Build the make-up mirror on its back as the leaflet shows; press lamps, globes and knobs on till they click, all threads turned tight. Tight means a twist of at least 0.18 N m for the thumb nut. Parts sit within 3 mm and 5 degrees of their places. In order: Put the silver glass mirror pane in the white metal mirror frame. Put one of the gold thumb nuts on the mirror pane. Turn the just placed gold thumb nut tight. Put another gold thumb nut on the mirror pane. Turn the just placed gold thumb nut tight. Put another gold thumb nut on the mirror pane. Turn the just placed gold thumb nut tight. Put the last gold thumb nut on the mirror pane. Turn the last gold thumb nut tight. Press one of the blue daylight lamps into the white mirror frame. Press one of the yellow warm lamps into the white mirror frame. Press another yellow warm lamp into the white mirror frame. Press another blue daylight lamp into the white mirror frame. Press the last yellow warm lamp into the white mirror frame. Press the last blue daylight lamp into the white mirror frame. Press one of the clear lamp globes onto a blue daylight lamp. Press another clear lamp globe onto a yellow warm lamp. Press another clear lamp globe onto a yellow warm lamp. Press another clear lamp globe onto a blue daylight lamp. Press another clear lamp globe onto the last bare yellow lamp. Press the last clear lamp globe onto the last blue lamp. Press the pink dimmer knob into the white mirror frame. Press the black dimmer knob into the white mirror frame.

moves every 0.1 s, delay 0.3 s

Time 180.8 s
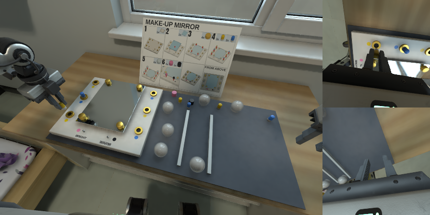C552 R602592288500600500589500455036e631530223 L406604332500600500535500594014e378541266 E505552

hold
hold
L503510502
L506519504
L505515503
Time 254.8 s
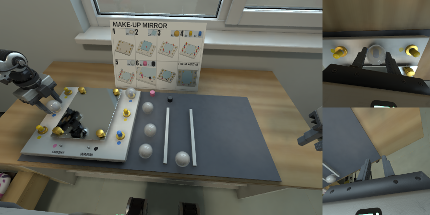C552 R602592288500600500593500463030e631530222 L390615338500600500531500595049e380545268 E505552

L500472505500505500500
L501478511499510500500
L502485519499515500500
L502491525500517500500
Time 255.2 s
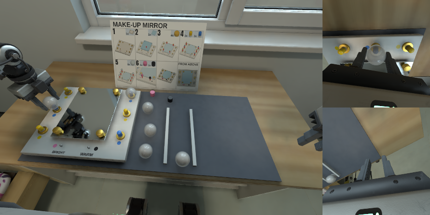C552 R602592288500600500593500463030e631530223 L390607339500600501534500594049e380543268 E505552

L502496527500517500500
L502499528500517500500
L502502528500518501500
L503504527501518501500
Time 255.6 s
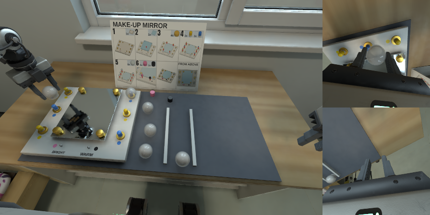C552 R602592288500600500593500463030e631530222 L390602349501600500555500583049e385544277 E505552

L502507524501517500500
L501510520501515500500
L501507512500509500500
hold
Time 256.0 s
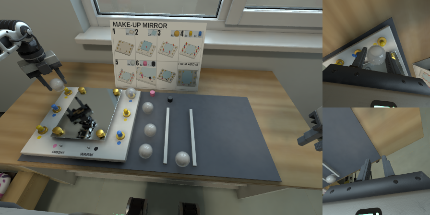C552 R602592288500600500593500463030e631530222 L391604360500600500575500566049e394545288 E505552

hold
hold
L500511500
L500521500
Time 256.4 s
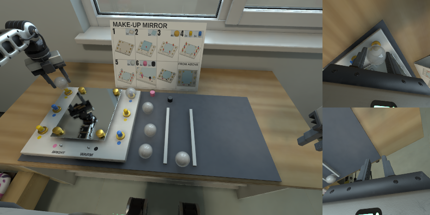C552 R602592288500600500593500463030e631530222 L391605363500600499580500560049e398545292 E505552

L500521500
L499514500
L499509500
L500507500
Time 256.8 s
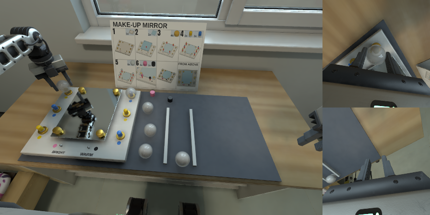C552 R602592288500600500593500463030e631530222 L392612363500600499580500560049e400547292 E505552

L501504500
hold
hold
L500503499
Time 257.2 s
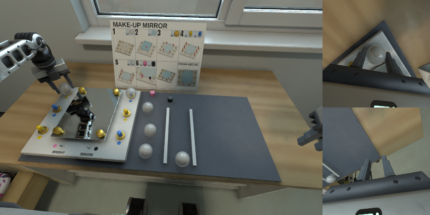C552 R602592288500600500593500463030e631530223 L391614363500600500580500560049e401548293 E505552

L499503498
L500503498
L501503498
L502503498
L502502499
L501500501
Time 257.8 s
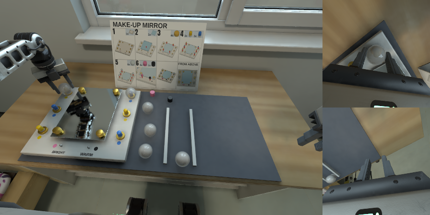C552 R602592288500600500593500463030e631530223 L391614363500600500580500560049e400548292 E505552

L501499502500500500500
L500499502
L498500502
L497500501
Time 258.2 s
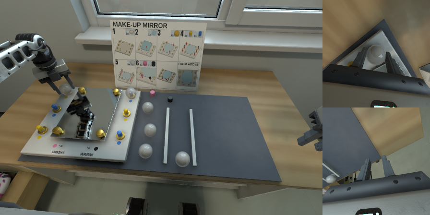C552 R602592288500600500593500463030e631530222 L392615363500600500580500560049e401548293 E505552

L498499500
L498499499
L498500498
L499500497
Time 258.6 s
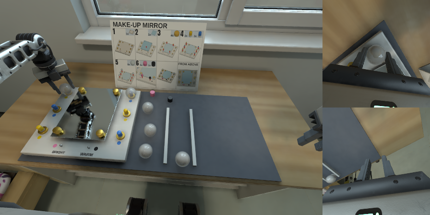C552 R602592288500600500593500463030e631530222 L391615363500600499580500560049e401548293 E505552

L500500497
L501500499
L500500500
L500501501
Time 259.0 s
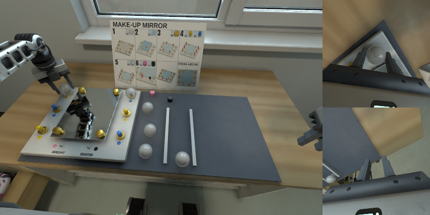C552 R602592288500600500593500463030e631530222 L391614363500600500580500560049e400548292 E505552

L500502500
hold
L500501500
hold
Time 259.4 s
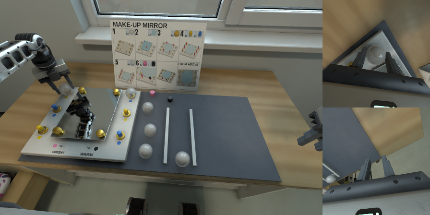C552 R602592288500600500593500463030e631530222 L391614363500600500580500560049e400548293 E505552

hold
L500505500
L500509500
L500511500
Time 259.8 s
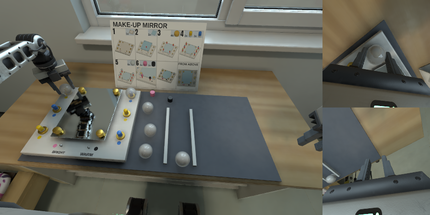C552 R602592288500600500593500463030e631530222 L391615363500600500580500560049e401549293 E505552

L500514500
L500515499
hold
hold
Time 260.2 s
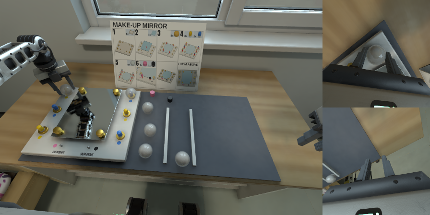C552 R602592288500600500593500463030e631530223 L391616364500600500580500560049e401549294 E505552

L500507499
L500501500
L500499500
L500497500
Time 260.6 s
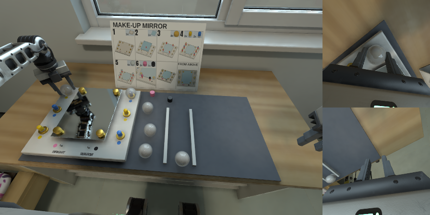C552 R602592288500600500593500463030e631530223 L391616364500600500580500560049e401549294 E505552

hold
hold
L500497500500500500513
hold
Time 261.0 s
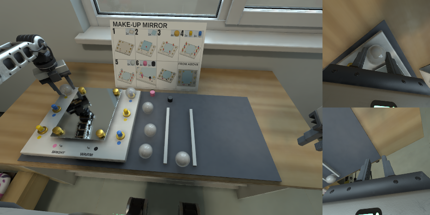C552 R602592288500600500593500463030e631530222 L392616363500600500580500560049e401549292 E505552

hold
hold
L500498500
L500485500
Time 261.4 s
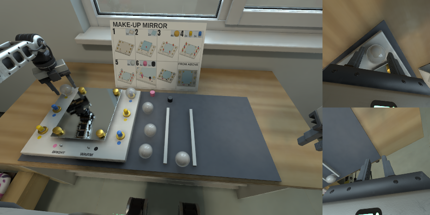C552 R602592288500600500593500463030e631530223 L391615363500600500580500560062e400548293 E505552

L501473499
L511471494
L523477488500500500506
L536485482
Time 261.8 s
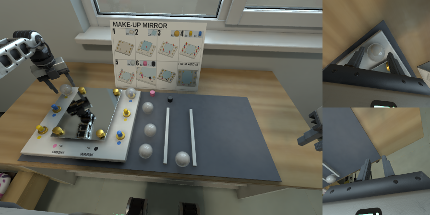C552 R602592288500600500593500463030e631530222 L392609363500600500580500560062e399546292 E505552

L545491478499499500500
L550496475
L551498475
L551500474
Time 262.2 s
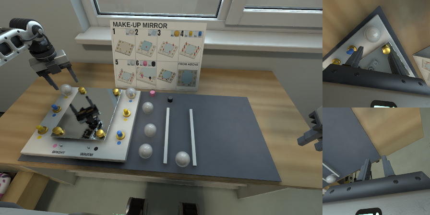C552 R602592288500600500593500463030e631530222 L403602358500600500580500560068e393545287 E505552

L551500475500499499500
L552501475
L552501475499499500500
L551501475499499500500
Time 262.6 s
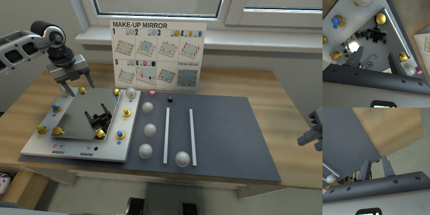C552 R602592288500600500593500463030e631530222 L425601347499600500580500560068e390546284 E505552

L551500475
L551500475
L551500475500499499500
L550501476
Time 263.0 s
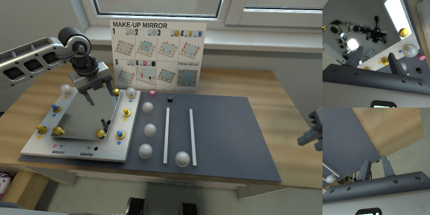C552 R602592288500600500593500463030e631530222 L450601335499600500579500562068e396550288 E505552

L550502476
L550506475499499500500
L548509476
L540514481
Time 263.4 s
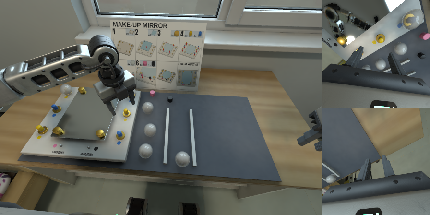C552 R602592288500600500593500463030e631530222 L469601326500600500578500563068e403553293 E505552

L529516486
L515511492
L505504498
hold
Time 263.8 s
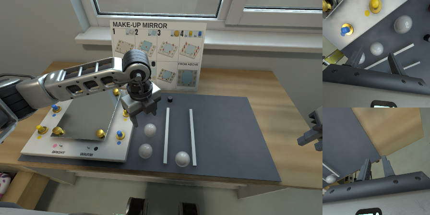C552 R602592288500600500593500463030e631530222 L489607316500600500577501563068e419560299 E505552

L500500500
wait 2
L499516500
L499530499
L499530499
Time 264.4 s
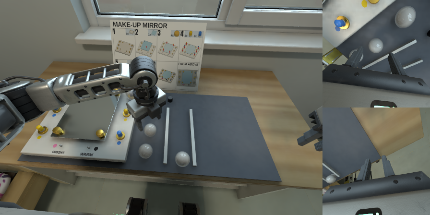C552 R602592288500600500593500463030e631530222 L490608315500600500577500563068e420561299 E505552

L500522500
L500515500
L500511500
L500506500
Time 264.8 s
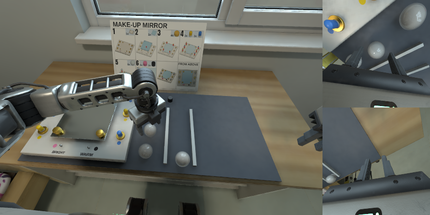C552 R602592288500600500593500463030e631530222 L490617315500600499577500563068e420564297 E505552

hold
hold
L500500500
hold
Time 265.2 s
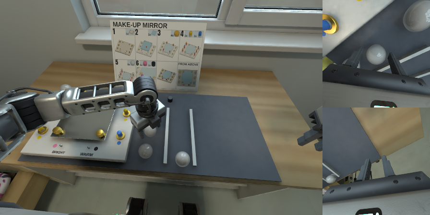C552 R602592288500600500593500463030e631530222 L490622315500600500577500563068e420566296 E505552

L500500500500500500460
L500500500500500500460
L500500500500500500460
L500500500500500500490
L500500500500500500490
L500500500500500500490
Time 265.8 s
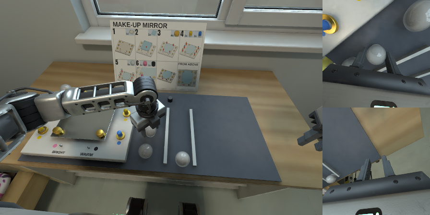C552 R602592288500600500593500463030e631530222 L490622315500600500577500563048e420566296 E505552

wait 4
L500488500
L499474500500499500500
L494463499500495500500
L486460497500490500500
L474466493500488501500
L463476490500487501500
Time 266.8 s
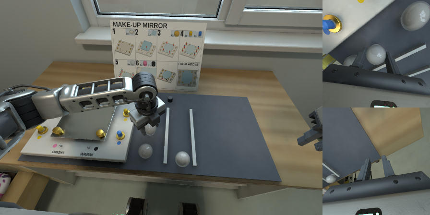C552 R602592288500600500593500463030e631530222 L490615315500600500577500564048e419562298 E505552

L456489489500487500500
L456500489499487500500
L464508491499489500500
L474511493500491501500
